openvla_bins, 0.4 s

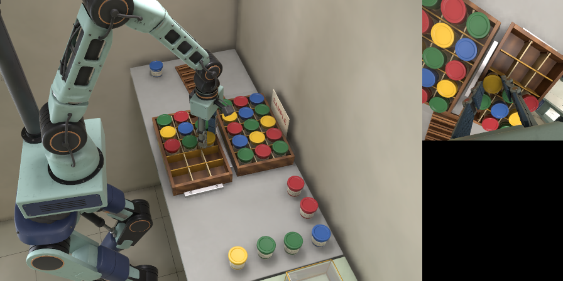R -11 -16 1430, 0 65 76, -48 67 -57, 47. Base. Camera 1130, 0 -66 -75

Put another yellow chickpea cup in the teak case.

129 128 128 128 127 129 114 128 128 128
